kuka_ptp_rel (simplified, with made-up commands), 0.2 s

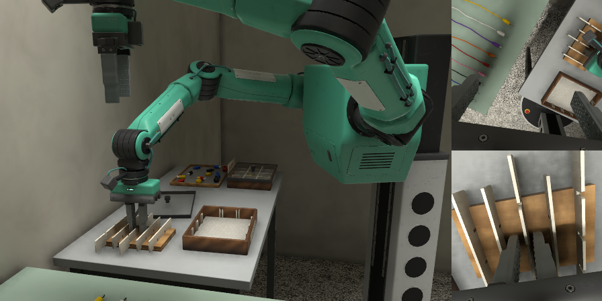R joints 100 -9 -120 61 -65 68 -10, 638 127 31, 0 0 -100, 95 -31 0, 16. L joints 124 46 -103 79 111 -106 34, 622 343 374, 0 0 -100, 0 -100 0, 110. Torso joints 555. Camera 508 1000 419, -10 -97 -22, -99 10 -1

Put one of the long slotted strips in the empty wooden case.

R: PTP_REL {A1 0.01, A2 -0.04, A3 0.01, A4 -0.03, A5 0.02, A6 0.06, A7 0.01}
R: GRIP(3.8)
